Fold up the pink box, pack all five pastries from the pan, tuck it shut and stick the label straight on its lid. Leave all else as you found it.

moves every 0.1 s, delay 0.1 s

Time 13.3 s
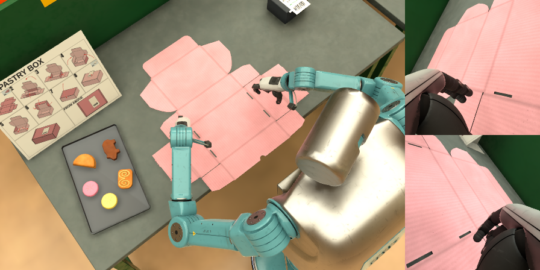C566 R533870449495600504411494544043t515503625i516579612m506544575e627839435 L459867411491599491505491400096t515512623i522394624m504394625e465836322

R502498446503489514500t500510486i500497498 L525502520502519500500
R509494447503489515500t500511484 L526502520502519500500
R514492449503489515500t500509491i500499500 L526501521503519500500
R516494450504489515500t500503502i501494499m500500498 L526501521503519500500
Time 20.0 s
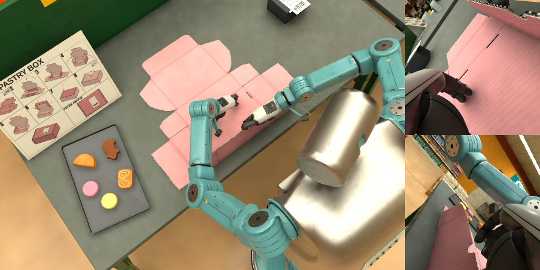C566 R517862416453588491421454459027t512518606i516575608m506544574e623812453 L493877440491599513426502433096t515512623i522393624m504393625e478834349

R522511477496515499500t503500500e534548462
R517511484497513499500t503500500
R508506493t503500500
Li500501501
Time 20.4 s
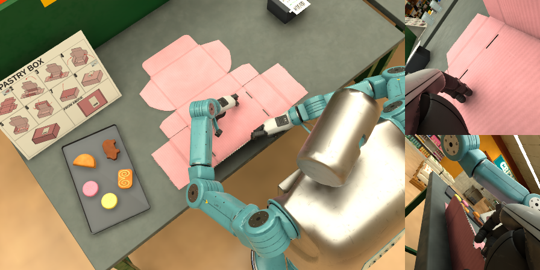C566 R525865408453588495415453477027t515518607i516575608m506544574e636831440 L493877440491599513426502433096t515512623i522394624m504393625e478834349

R499501500500500500500 Lm502505502
hold
hold
Lt506493502
Lm502506501
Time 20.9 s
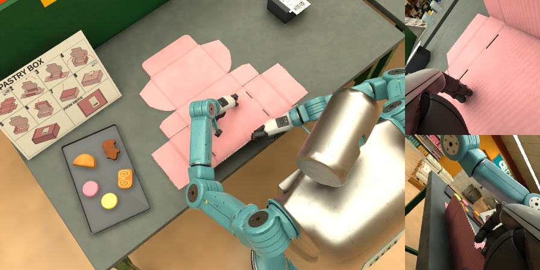C566 R525865408453588495415453477026t516518607i516575608m506544574e636832439 L493877440491599513426502433096t515512623i521394624m504394625e478834349

Li499500500
R500501500
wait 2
R501500501500500499500
R511499505502499493500
R522498509504497486500 Li500501500
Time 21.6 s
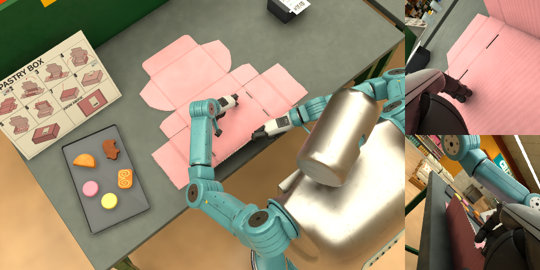C566 R526865408455589496414455477026t516518607i516575608m506544574e636832439 L493877440491599513426502433096t515512623i521394624m504393625e478834349

R528497510505496482500 Lm502506502
R530498510506495481500 Li501500500
R532501514505495482500
R535504519504495485500
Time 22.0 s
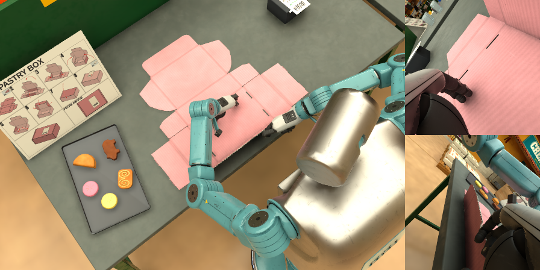C566 R539864412478598501407479469026t516518606i516575608m506544574e638821445 L493877440491599513426502433096t515512623i521394624m504393625e478834349

R536510525503494491500
R536516530501494496500
R535520534500494498500
R532521536500494499500
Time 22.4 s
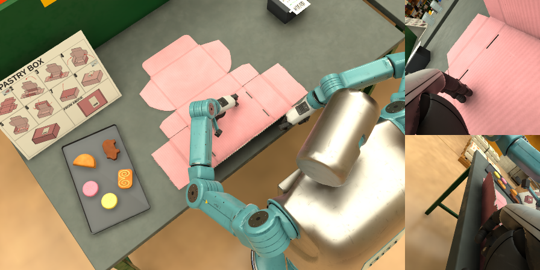C566 R555869422489599503408491461026t516518606i516575608m506544574e648810446 L493877440491599513426502433096t515512623i521394624m504393625e478834349

R524523540500494500500
R512523543500495500500
R495516541501495499500
R480507536501495499500
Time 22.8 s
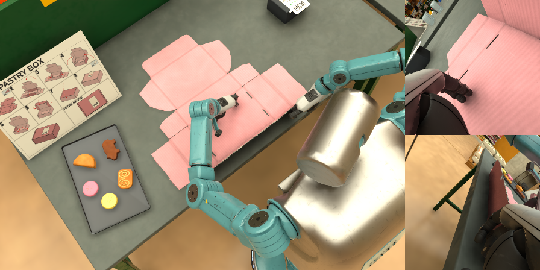C566 R563878439489599502412491454026t516518606i516575608m506544574e654805444 L493877440491599513426502433096t515512623i521394624m504393625e478834349

R469501529500495499500
R464499521500495499500
R460498511501495500500
R457497501501494500500e459508510
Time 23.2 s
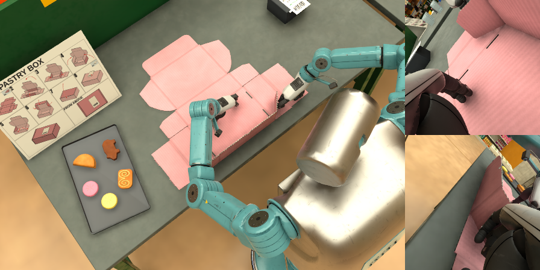C566 R549879450490599501416492446026t516518606i517575608m506544574e638812450 L493877440491599513426502433096t515512623i521394624m504393625e478834349

R459497491501492499500 Lm501506501
R463498484501491499500 Lt506493501
R471500477500491499500
R479500473500491499500 Lt506494501
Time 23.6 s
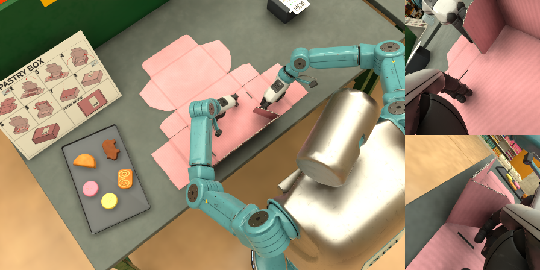C566 R535878445490600501423493437026t516518606i516575608m506544574e626814452 L493877440491599513426502433096t515513623i521394624m504394625e478834349

R487500471501492500500 Lt506495501
R493500473501493500500i499501500
R498501479500494500500 Li499501500
R499501486500495500500
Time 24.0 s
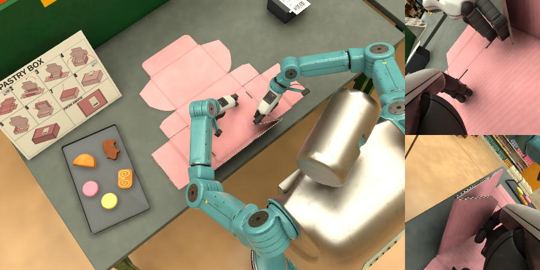C566 R529877434491600501430494429026t516518607i516575608m506544574e618816452 L493877440491599513426502433096t515512623i521394624m504393625e478834349

R500501492 Lt506496500
R500500496 Lm502507501
Lt508497500m502508502
Lt506496501
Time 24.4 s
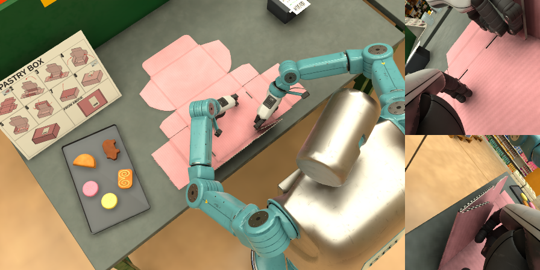C566 R529877431491600501433494426027t516518607i516576608m506544574e617817452 L493877440491599513426502433096t516512622i521394624m504393625e478834349

Lt505496501i501500500
R500500503 Lt506495501
R499497511500502500500 Lt505495501
R500492521500505500500 Lt504495501
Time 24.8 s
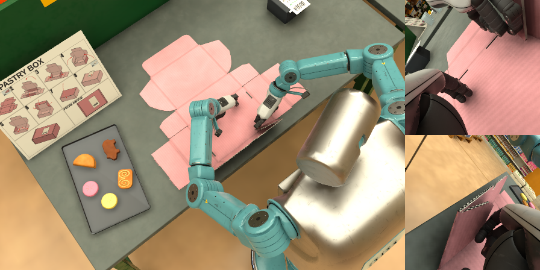C566 R530877431491600501432494427027t516518607i516576608m506544574e618817452 L493877440491599513426502433096t516512622i521394624m504393625e478834349

R506485530499508500500e512487505 Lt503495501
R512480536499510500500
R508478541499511502500i500499500
R500480543498512504500
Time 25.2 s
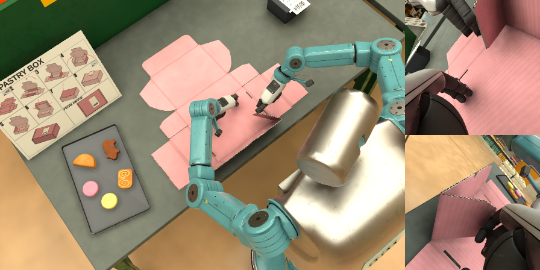C566 R533869446489599501423492437027t516518607i516576608m506544574e624811454 L493877440491599513426502433096t515512622i521394624m504393625e478834349

R494484545498512505500
R490490546498513506500
R487500546499514507500
R485509545501515506500
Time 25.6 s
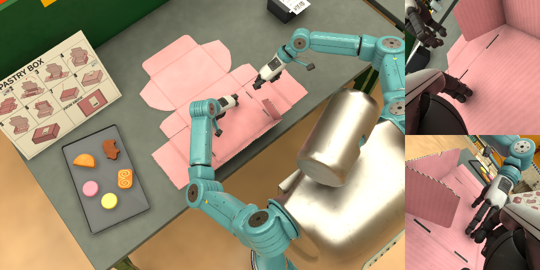C566 R530864465481598501413483453026t516518607i516575608m506544574e623811454 L493877440491599513426502432096t515512622i521394624m504393625e478834349

R484516543502515506500e486508498
R483520540502514506500e482510497
R486528533502511505500 Lm502508501
R489533524502508504500
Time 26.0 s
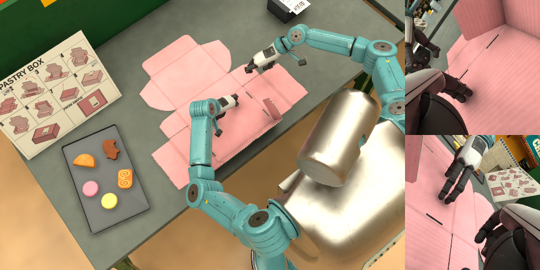C566 R523872482474596507407477470026t516518607i516575608m506544574e616816452 L493877440491599513426502432096t515512622i521394624m504393625e478834349

R494524512501505502500
R498510504 Lm502508502
R499502501
hold
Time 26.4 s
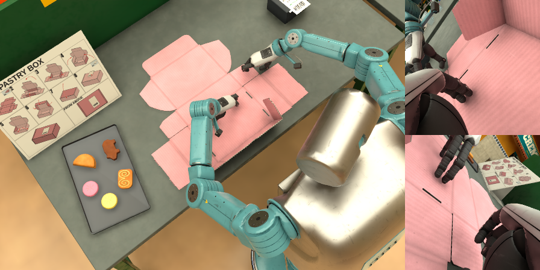C566 R522878485472596509407475474026t516518607i516575608m506544574e613819451 L493877440491599513426502432096t515512622i521394624m504393625e478834349

hold
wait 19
R498506500
R497511498
R495509496
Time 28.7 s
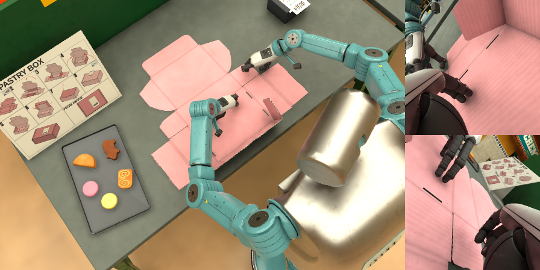C566 R522879485472596509407475474026t516518607i516575608m506544574e612820451 L493877440491599513426502433096t515512622i521394624m504394625e478834349

R493505495
R493505495 Lm502509501
R495504497
R496504497
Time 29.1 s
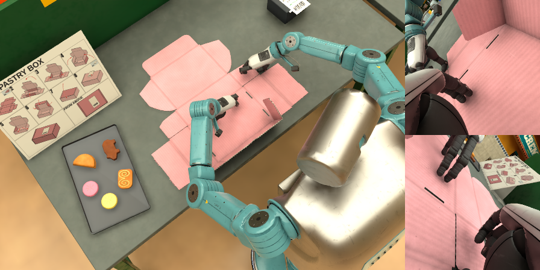C566 R520880484473596510406476474027t515518606i516575608m506544574e611821450 L493877440491599513426502432096t515512622i521394624m504394625e478834349

R496504497t501501500
R496503497t502501500 Lt504494501
R497501497 Lm502508502
R497498497 Li499501500
R496496497499499501500
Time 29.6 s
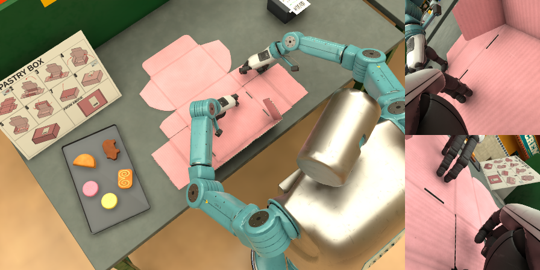C566 R520880484473596510406476474028t515517607i516575608m506544574e611820450 L493877440491599513426502433096t515512622i521395624m504394625e478834349

R496493497t503502499 Li499500500m502508502
R496490497499499500500 Li500499500
R495487496499498500500t503503498
R494485495
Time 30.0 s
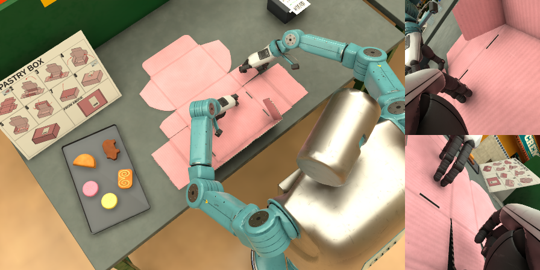C566 R520876484473596509407476473028t515517607i516575608m506544574e611819451 L493877440491599513426502433096t516512622i521394624m504394625e478834349

R492483493498498501500t503504498
R490482491498498501500e499490505
R487481489498497501500
R485483487
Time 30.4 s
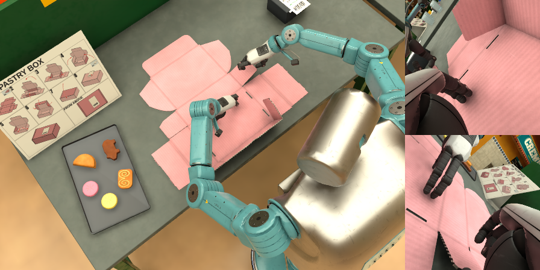C566 R518869482472596507408475471025t516519606i516575608m506544574e612816453 L493877440491599513426502433096t516512622i521394624m504394625e478834349

R483485485498497500500 Lm502507502
R482489484498497500500
R481497484498497501500t502499501
R481505484498497501500
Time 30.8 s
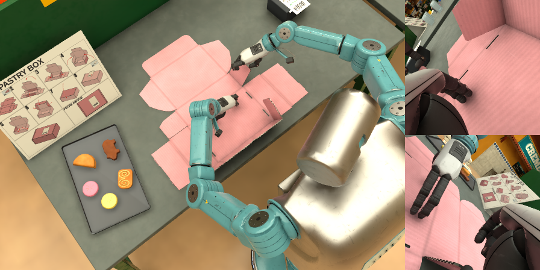C566 R510861476470595503409473467023t517522605i516575608m506544574e608813454 L493877440491599513426502433096t516512622i521394624m504394626e478834349

R477512480497497500500t502497502
R473519476497496500500
R472525475497496500500t501494503 Lm503507501
R473520478497497502500t499493502
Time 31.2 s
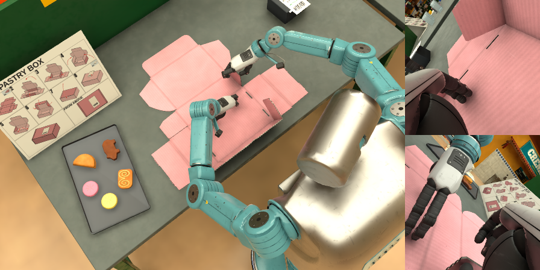C566 R502864468471596499411472464024t518521606i516575608m506544574e601814452 L493877440491599513426502432096t516512622i521394624m504394626e478834349

R476512481 Lm502506501
R480516484e481505491
R485518488500500500500t499500500
R489517492
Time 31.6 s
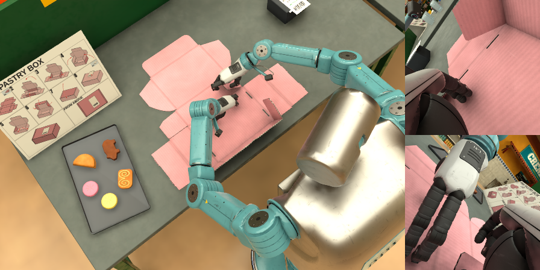C566 R492870461469595496412470463029t517516607i516575608m506544574e592818448 L493877440491599513426502432096t516512622i521394624m505394625e478834349

R493515495t499501500
R495512498t499501500
R498508499t499502500
Lm501506501
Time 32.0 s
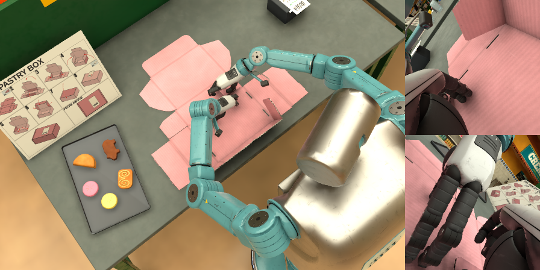C566 R489876459469595496412470463027t516517607i516575608m506544574e587821445 L493877440491599513426502432096t516512622i521394624m505394625e478834349

Rt500501499
R500499502t500501499
R502490507
R506479513t501501500
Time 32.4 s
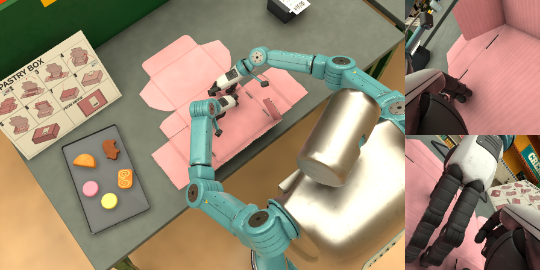C566 R490875459469595496412470463026t516518606i516575608m506544574e587821445 L493877440491599513426502433096t516512622i521394624m504394625e478834349

R512473516t501500500
R517473516
R520478516 Lm502505502
R521483516501501499500
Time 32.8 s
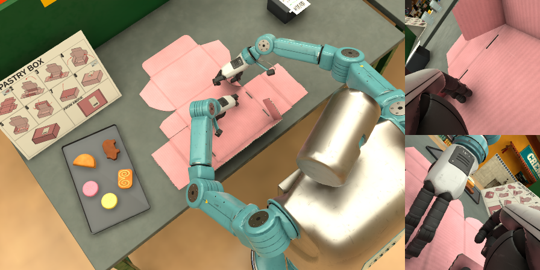C566 R497863466469595497412470463026t517519606i516575608m506544574e595815450 L493877440491599513426502433096t516512622i521394624m504394625e478834349

R520485517t499500500e521488510
R519486516501502500500
R512492510500501500500
hold
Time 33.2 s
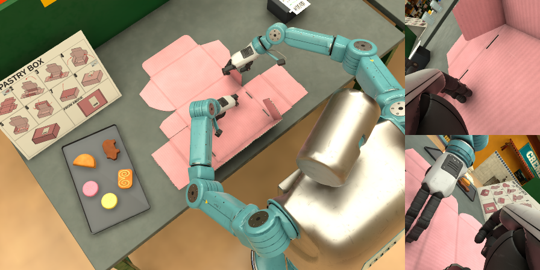C566 R504858471469595499411471464026t516519606i516575608m506544574e602812453 L493877440491599513426502433096t516512622i521394624m504394625e478834349

R499501501
Lm501505501
hold
hold
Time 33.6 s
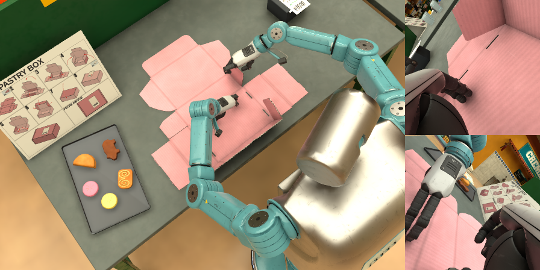C566 R504857472469595499411471464026t516519606i516575608m506544574e603812454 L493877440491599513426502433096t516512622i521394624m504394625e478834349

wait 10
Lm502504501
hold
hold
hold
hold
hold
hold
hold
R522501504499496497500
R544503507498492494500
R554506510498491493500
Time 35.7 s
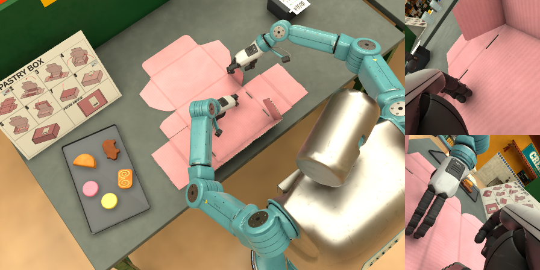C566 R510858472472596497412473461026t516519606i516575608m506544574e605812454 L493877440491599513426502433096t516511622i521394624m504394625e478834349

R553510509498491493500
R552517509499493494500e529499501
R551523508499495496500e529501499
R549526509499495497500
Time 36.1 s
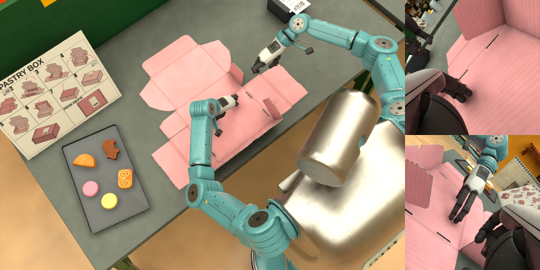C566 R536864475481598493415480451026t516519606i516575608m506544574e621811454 L493877440491599513426502433096t516511622i521394624m504394625e478834349

R547527509499496497500 Lm502504502
R539533507499497497500
R529536504499497498500
R515529502
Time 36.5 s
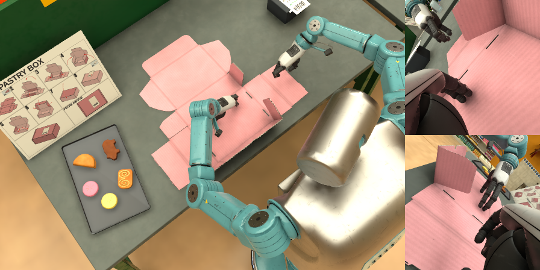C566 R551875477484598491417482448026t516519606i516575608m506544574e627814452 L493877440491599513426502433096t516511622i521394624m504394626e478834349

R503519500
R495509497
R493505495
R494504495
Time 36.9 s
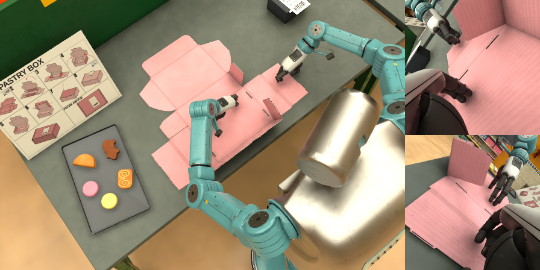C566 R553881476485598491417482447026t516519606i516575608m506544574e626817451 L493877440491599513426502432096t516511622i521394624m504394626e478834349

R496504497t501499501 Lm501504501
R496503497
R496501497
R497499498
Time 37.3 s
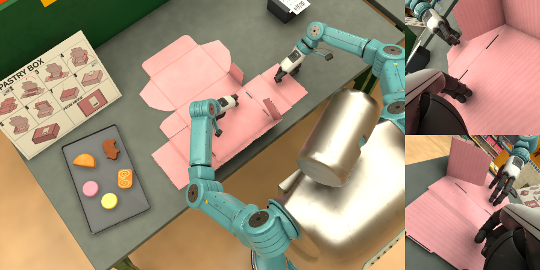C566 R552881476486599491417483447027t516517607i516575608m506544574e626817451 L493877440491599513426502433096t516511622i521394624m504394626e478834349

R497496498
R497493498t501502499
R497490498e504493503
R496488497t502503498 Lm502504500
